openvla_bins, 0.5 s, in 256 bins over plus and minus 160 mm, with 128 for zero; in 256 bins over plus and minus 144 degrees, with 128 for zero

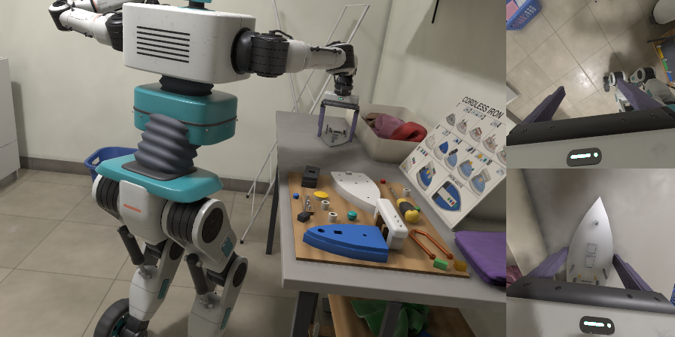R 319 -127 1628, -10 93 36, -95 -20 25, 110. L -374 -379 1538, -10 93 36, 87 25 -42, 128. Base. Camera 451, 10 -93 -36

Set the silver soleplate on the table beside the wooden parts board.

131 100 117 128 128 128 199 128 128 128 128 128 128 255 128 128 128
